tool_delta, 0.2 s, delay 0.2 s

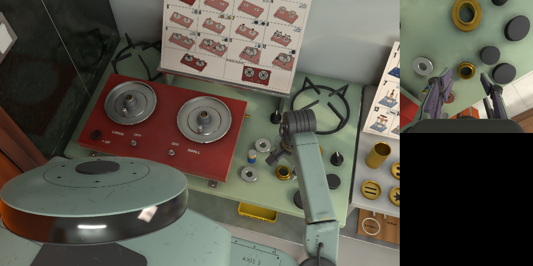R 200 1105 508, 0 100 0, 58 0 -81, 60. Base. Camera 1918, -4 87 49, 100 5 0

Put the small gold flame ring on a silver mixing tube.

R500500519 B500500500
